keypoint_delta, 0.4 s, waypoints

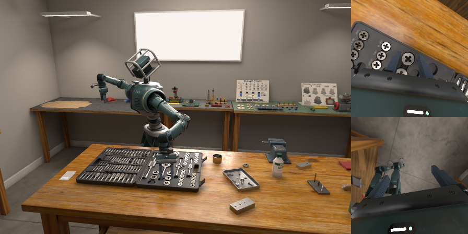R -650 516 2213, 0 100 -1, -46 1 89, 110. L -51 696 1185, 5 86 -52, -99 -1 -11, 45. Base. Camera 756, 0 29 96, 100 1 0

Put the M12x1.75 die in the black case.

R500501499500501502500499502 L500496500500500500500500500 B500500500
